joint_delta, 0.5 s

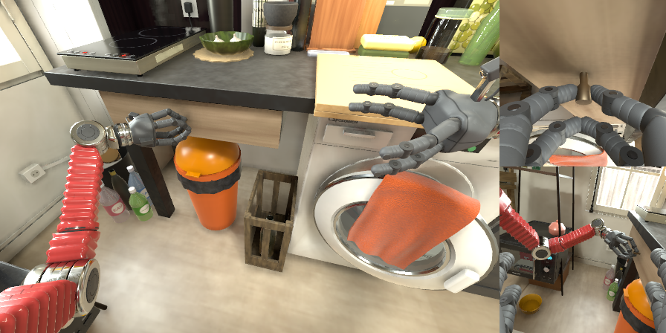R joints 66 36 -21 102 125 -78 34, 537 -94 917, -15 98 -13, 97 17 18, 126, tips 18 -74 147, 18 74 147, -18 74 147, -18 -74 147. L joints 44 24 19 88 81 -73 115, 714 350 751, 73 -66 -18, 0 -26 97, 8, tips 18 12 146, 18 -12 146, -18 -6 146, -18 3 146. Torso joints 166. Camera 208 20 1090, 73 18 -66, 24 -97 0

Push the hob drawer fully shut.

R501499500499500500500500 L512499494483496504494492t500474485i500536477m500535475r500463473
